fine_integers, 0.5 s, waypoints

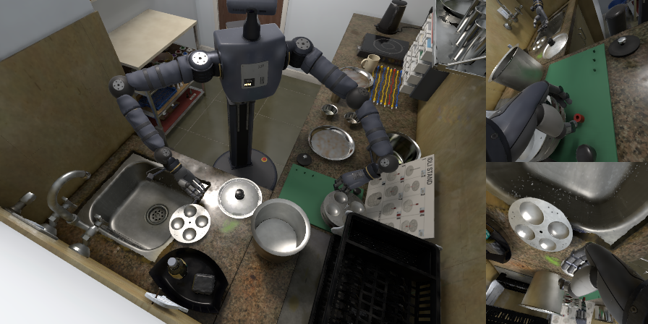R 491 -351 108, 83 56 -4, -10 8 -99, 18, tips 15 31 124, 21 64 125, 4 64 125, -13 64 122, -28 66 109. L 601 294 71, 0 0 -100, 18 98 0, 34, tips 15 -22 124, 24 -71 125, 6 -72 125, -10 -40 66, -22 -39 60. Base. Camera 1012 -303 1028, -56 16 -81, 26 96 1
49145,-35131,10804,-14045,8629,-6629,1781,1497,3077,12389,2137,6351,12523,380,6367,12525,-1287,6402,12183,-2778,6586,10902,60080,29367,7106,-2813,-31280,53,3437,1458,-2204,12422,2363,-7112,12534,643,-7170,12530,-1042,-4023,6632,-2169,-3943,5969,0,0,0

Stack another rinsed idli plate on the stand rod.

46008,-45823,7044,-17442,9424,-5690,1771,1494,3013,12388,2134,6404,12512,378,6362,12528,-1285,6407,12181,-2773,6603,10904,60059,29350,7138,-2813,-31283,48,3433,1463,-2214,12423,2361,-7117,12533,646,-7166,12534,-1051,-4030,6633,-2143,-3953,5967,-14,-2,-2
